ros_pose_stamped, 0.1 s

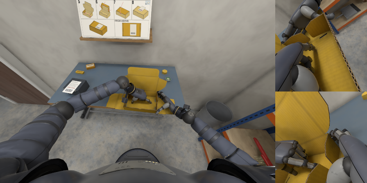R 459 -114 890, 9 97 -21, 100 -8 4, 96, tips 15 -36 107, 21 130 107, 4 130 108, -12 131 104, -28 120 88. L 465 -18 863, 1 2 -100, 1 100 2, 76, tips 10 8 123, 14 -123 114, 6 -43 72, -10 -41 64, -21 -39 58. Base. Head 0 52. Camera 121 0 1433, 62 0 -78, 0 -100 0
right_pose: {position: {x: 0.4587, y: -0.1141, z: 0.8899}, orientation: {x: -0.564, y: -0.536, z: -0.472, w: 0.416}}
right_gripper: {position: 0.0960}
right_thumb: {thumb_x: 0.0150, thumb_y: -0.0362, thumb_z: 0.1065}
right_index: {index_x: 0.0210, index_y: 0.1303, index_z: 0.1069}
right_middle: {middle_x: 0.0038, middle_y: 0.1301, middle_z: 0.1083}
right_ring: {ring_x: -0.0125, ring_y: 0.1311, ring_z: 0.1044}
right_little: {little_x: -0.0281, little_y: 0.1202, little_z: 0.0882}
left_pose: {position: {x: 0.4648, y: -0.0182, z: 0.8628}, orientation: {x: 0.003, y: 1.000, z: 0.009, w: 0.003}}
left_gripper: {position: 0.0759}
left_thumb: {thumb_x: 0.0104, thumb_y: 0.0076, thumb_z: 0.1233}
left_index: {index_x: 0.0142, index_y: -0.1234, index_z: 0.1144}
left_middle: {middle_x: 0.0064, middle_y: -0.0433, middle_z: 0.0716}
left_ring: {ring_x: -0.0095, ring_y: -0.0406, ring_z: 0.0642}
left_little: {little_x: -0.0214, little_y: -0.0394, little_z: 0.0580}
base: {forward: 0.0000, left: 0.0000, turn_left: 0.000}
head: {pan: 0.000, tilt: 0.906}

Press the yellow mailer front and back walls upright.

right_pose: {position: {x: 0.4585, y: -0.1131, z: 0.8794}, orientation: {x: -0.565, y: -0.516, z: -0.467, w: 0.443}}
right_thumb: {thumb_x: 0.0160, thumb_y: -0.0362, thumb_z: 0.1055}
right_index: {index_x: 0.0210, index_y: 0.1295, index_z: 0.1075}
right_middle: {middle_x: 0.0039, middle_y: 0.1307, middle_z: 0.1086}
right_ring: {ring_x: -0.0124, ring_y: 0.1311, ring_z: 0.1045}
right_little: {little_x: -0.0351, little_y: 0.1172, little_z: 0.0912}
left_pose: {position: {x: 0.4659, y: -0.0152, z: 0.8533}, orientation: {x: 0.004, y: 1.000, z: 0.000, w: -0.001}}
left_gripper: {position: 0.0778}
left_thumb: {thumb_x: 0.0118, thumb_y: 0.0060, thumb_z: 0.1229}
left_index: {index_x: 0.0142, index_y: -0.1314, index_z: 0.1084}
left_middle: {middle_x: 0.0064, middle_y: -0.0433, middle_z: 0.0715}
left_ring: {ring_x: -0.0096, ring_y: -0.0406, ring_z: 0.0637}
left_little: {little_x: -0.0209, little_y: -0.0395, little_z: 0.0575}
head: {pan: 0.001, tilt: 0.906}
